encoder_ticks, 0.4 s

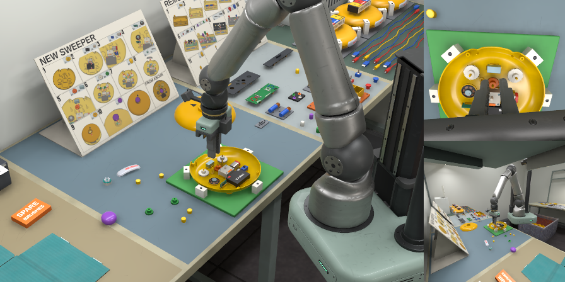R joints 64 20 4 129 -3 31 -6, 226 -334 71, 0 0 -100, -79 -62 0, 14. Torso joints 487. Base. Camera 764 989 1112, -30 -76 -58, -93 37 0
2780,2272,2093,3517,2015,2404,1977,14,487,0,0,2048

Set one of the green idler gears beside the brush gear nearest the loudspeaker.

2679,2287,2165,3494,1963,2417,1920,14,487,0,0,2048
